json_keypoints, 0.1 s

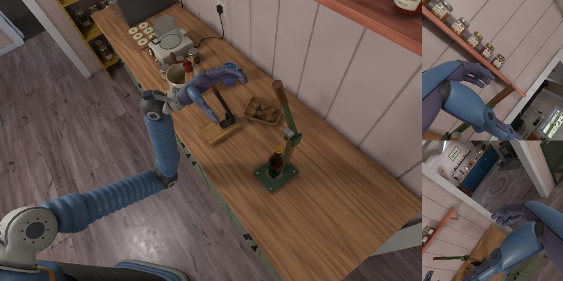R 630 -107 785, 4 98 -18, 94 -10 -32, 116, tips 15 -27 139, 23 111 142, 6 111 142, -11 111 137. L 578 626 564, 89 -44 10, -40 -87 -29, 113, tips 15 22 140, 23 -105 143, 6 -106 142, -10 -106 138. Camera 679 240 1036, -22 47 -85, 97 19 -14
{"right": {"points": [624.2, -225.0, 806.1, 565.5, -100.1, 807.1, 693.6, -113.8, 763.0], "thumb": [15.0, -27.0, 138.7], "index": [23.0, 110.7, 142.2], "middle": [6.1, 110.9, 142.1], "ring": [-10.6, 111.5, 137.5]}, "left": {"points": [470.8, 678.6, 552.0, 551.5, 567.9, 545.0, 604.2, 683.8, 583.3], "thumb": [14.9, 22.5, 140.5], "index": [22.8, -105.3, 142.7], "middle": [6.2, -105.6, 142.4], "ring": [-10.4, -106.4, 137.9]}}

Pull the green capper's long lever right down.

{"done": true}
